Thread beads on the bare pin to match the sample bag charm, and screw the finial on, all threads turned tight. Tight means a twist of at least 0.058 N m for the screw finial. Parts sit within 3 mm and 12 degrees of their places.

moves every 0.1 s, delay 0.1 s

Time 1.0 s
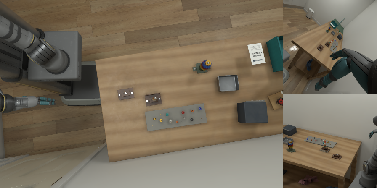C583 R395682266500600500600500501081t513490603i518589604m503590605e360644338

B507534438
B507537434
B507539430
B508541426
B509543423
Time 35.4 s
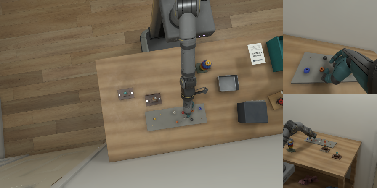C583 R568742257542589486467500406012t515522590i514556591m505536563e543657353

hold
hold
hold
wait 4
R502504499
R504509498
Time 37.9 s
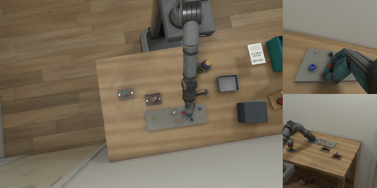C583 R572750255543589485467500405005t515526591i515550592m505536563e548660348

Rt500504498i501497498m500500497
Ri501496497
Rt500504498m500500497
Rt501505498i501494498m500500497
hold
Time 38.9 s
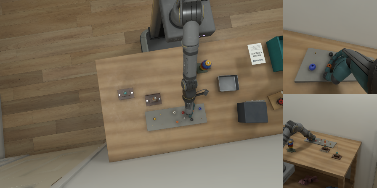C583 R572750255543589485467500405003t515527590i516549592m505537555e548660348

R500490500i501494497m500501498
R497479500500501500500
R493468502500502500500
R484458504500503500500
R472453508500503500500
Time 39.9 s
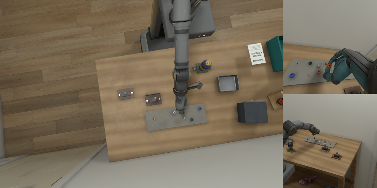C583 R552723261541589482460500408004t515527590i516549592m505538553e538651365

R440477516500504500500
R438480516500504500500
R438483517500504500500
R438485517500504500500
R437488517500504500500
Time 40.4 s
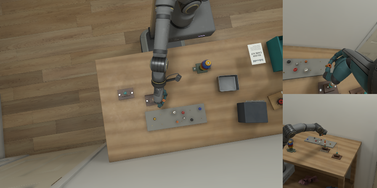C583 R524713268540589479454499411004t515527590i516549592m505538553e527651376

R437490517500504500500
R436493517500504501500
R437497517500504501500
R437501517500505500500
R440506516500505500500
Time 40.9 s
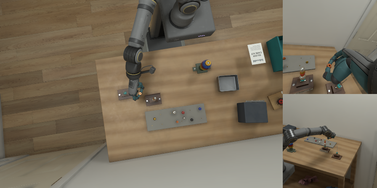C583 R496710276538589476449499414004t515527590i516549592m505538553e518656383

R444513515500504500500e477521504
R456517511500503501500e480520503
R471519507
R486515503500502501500
R496509501t502506498
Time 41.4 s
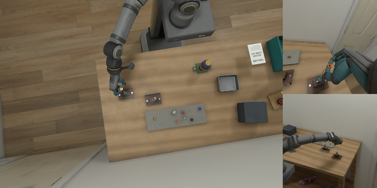C583 R475716282536589474445499417004t515527590i516549592m505538553e509664384

hold
hold
hold
hold
hold
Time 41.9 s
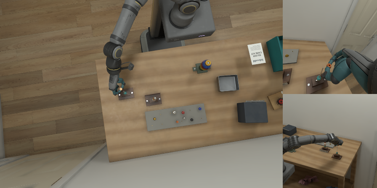C583 R475717282536590474444498417004t516527590i516549592m505538553e509665385

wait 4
R503501498
R505502496
R507503495
R507504495
R506505496
R504505497
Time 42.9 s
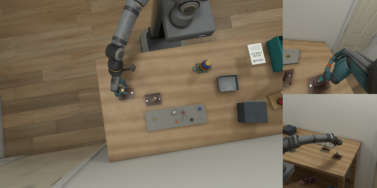C583 R477719280536590474444498417004t516527590i516549592m505538553e509664384

R502505498
R500505499
R500506500
R500507500
R500513500
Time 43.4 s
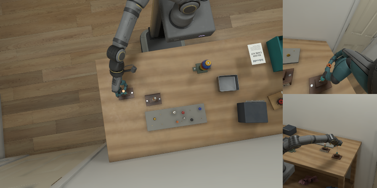C583 R478721280536590474444498417004t516527590i516549592m505538553e509665383

R500520500
R501530499
R501536499
R500534499
R500526500t500504499i501495498
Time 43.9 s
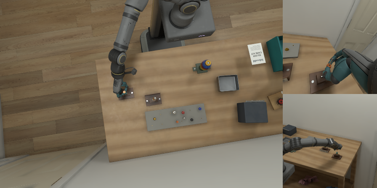C583 R477733280536590474444498417004t516527590i516549592m505538553e506668382

R501515500t500501499i500498499
Rt500499500i500501500
Rt500499500
Rt500498500i500502500
Rt500497500i500503499
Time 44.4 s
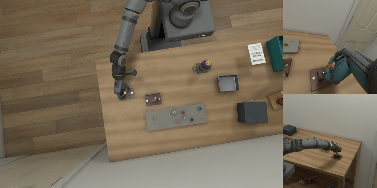C583 R478738280536590474444498417006t516526591i516550592m505538553e505671382

Rt499495500i499506500m500500501
Rt499497500m500499505
Rt499500500m500500505
Rm500500505
Rm500500505
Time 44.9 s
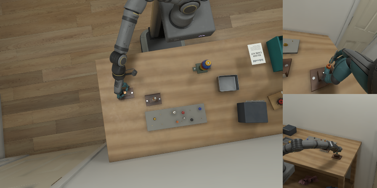C583 R478738280536590474444498417012t515522591i515556592m505537557e505671382

hold
hold
R500489500m500500501
R500477500m500500501
R500461500
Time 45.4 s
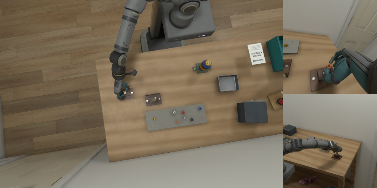C583 R478736280536590474444498417011t515523590i515556592m505537562e505670382

R501452499t499497500i499503500
R505452498t499496500i499504500
R511458496500499499500t499496500
R525463491500498499500
R539467485500497500500e516484496
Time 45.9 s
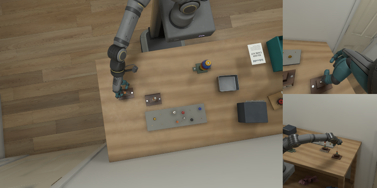C583 R480717279536589474444498417016t514519590i514560592m505537562e510663383

R552474480501496500500
R558482478500496500500
R560493477500496499500
R561502477500496499500
R559513477500496499500
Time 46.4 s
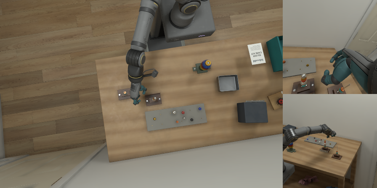C583 R503708270538589476449499414017t514519590i514560592m505537562e519656380

R557522478500496500500
R553531479500496500500
R550537480500496500500
R545544481500496499500
R541548483501497499500
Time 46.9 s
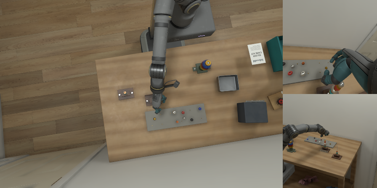C583 R528720261540589479455499411017t514519590i514560592m505537562e526654370

R535549485500497500500
R530547488500497500500
R522538491
R514526494500498500500
R507514497
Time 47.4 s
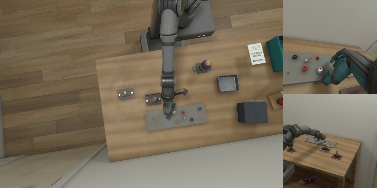C583 R542740255541589481459500409017t514519590i514560592m505537562e529660357

hold
hold
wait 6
R502504499
R505510498
R507514497
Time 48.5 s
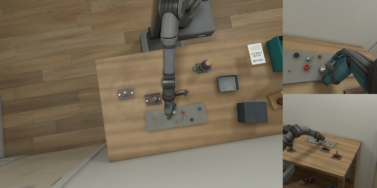C583 R543743255541589481459500409017t514519590i514560592m505537562e530662355

R506515496
R506513497
R505510497
R503506499
hold
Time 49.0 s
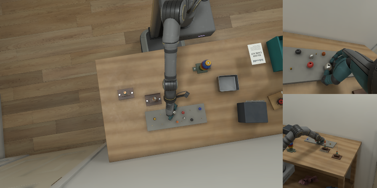C583 R546749253542589481459500409017t514519590i514560592m505537562e532664351

hold
hold
Rt501505500i501495500
hold
Ri501495500
Ri500495500
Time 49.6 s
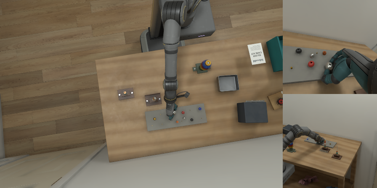C583 R546750253541589481459500409013t514522591i515557592m505537562e532664351

Ri500495500
Rt500499499i500498498
Rt500502498i501497497m500500498
Rt500505498i501496497m500500497
hold
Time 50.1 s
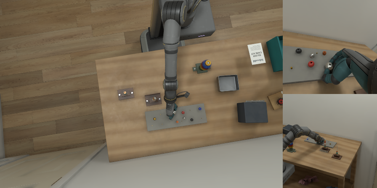C583 R546750253541589481459500409011t515522590i515553591m505537562e532664351

Rt500506499i501494499m500500497
Rt500505498m500500497
hold
Rt501506498i501494498m500500497
hold
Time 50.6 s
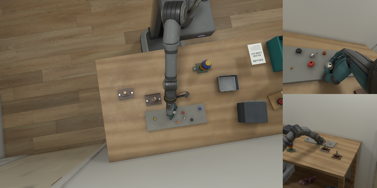C583 R546750253541589481459500409009t514524590i515553592m505537557e532664351

R500496500
R500490500m500500498
R499481500
R498471501501501500500
R494460502501502499500m500501498
